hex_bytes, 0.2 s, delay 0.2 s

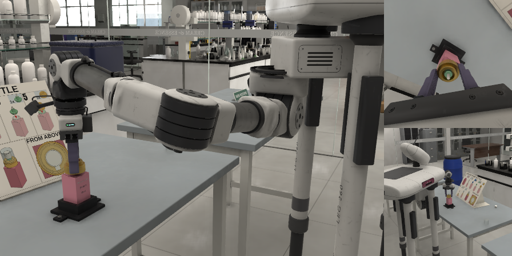R -271 311 878, -1 100 0, -25 0 97, 47. Base. Camera 428, 0 25 97, 100 0 0

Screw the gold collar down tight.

7FE8027FA8027FA6827CD800800800
